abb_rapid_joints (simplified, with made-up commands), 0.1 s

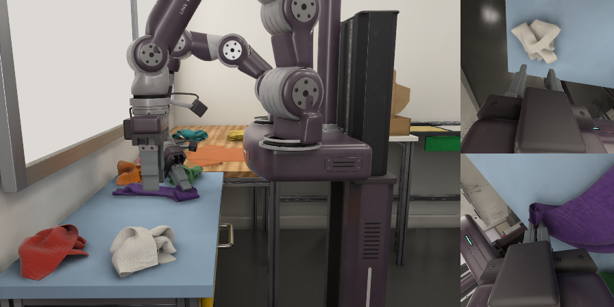R joints 2 47 22 101 44 55 -80, 319 -71 828, -45 59 -67, 40 -54 -74, 7. L joints 23 2 28 118 0 33 -23, 328 300 952, 0 0 -100, 0 -100 0, 42. Torso joints 683. Base. Camera 183 993 1136, 0 -98 -19, -100 0 -1
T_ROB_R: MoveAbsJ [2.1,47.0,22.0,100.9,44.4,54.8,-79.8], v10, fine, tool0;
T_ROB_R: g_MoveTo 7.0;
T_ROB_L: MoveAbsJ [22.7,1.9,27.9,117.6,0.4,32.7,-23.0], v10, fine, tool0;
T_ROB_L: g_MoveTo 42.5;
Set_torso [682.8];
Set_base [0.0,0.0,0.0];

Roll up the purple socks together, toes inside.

T_ROB_R: MoveAbsJ [1.9,46.3,22.0,101.5,44.5,54.9,-79.6], v30, fine, tool0;
T_ROB_R: g_MoveTo 22.0;
Set_base [0.1,-0.1,0.0];
